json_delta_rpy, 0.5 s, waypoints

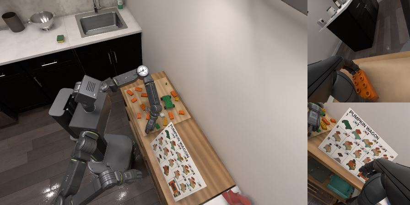R 360 -339 1061, 0 0 -100, 91 42 0, 81, tips 13 -10 103, 18 89 104, 3 90 105, -11 90 102, -24 88 86. L 414 54 850, 0 0 -100, 33 94 0, 59, tips 13 -3 105, 20 -74 105, 5 -74 105, -8 -34 53, -18 -33 48. Base. Camera 480 -497 2068, -4 55 -83, 99 10 2

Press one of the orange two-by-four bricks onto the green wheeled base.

{"right": {"position": {"x": 0.1, "y": 0.1, "z": 0.1}, "thumb": {"thumb_x": -0.1, "thumb_y": 0.1, "thumb_z": 0.0}}, "left": {"position": {"x": 24.9, "y": 52.7, "z": 50.0}, "rotation": {"roll": 0.1, "pitch": 0.0, "yaw": 7.7}, "grip": 0.55, "thumb": {"thumb_x": 1.0, "thumb_y": -20.8, "thumb_z": -0.9}, "index": {"index_x": -0.8, "index_y": 11.6, "index_z": 0.1}, "middle": {"middle_x": 0.0, "middle_y": 9.3, "middle_z": -0.8}, "ring": {"ring_x": 0.0, "ring_y": 0.0, "ring_z": -2.0}, "little": {"little_x": 0.4, "little_y": 0.0, "little_z": -3.1}}, "base": {"forward": 0.3, "left": 0.8, "turn_left": -0.1}}
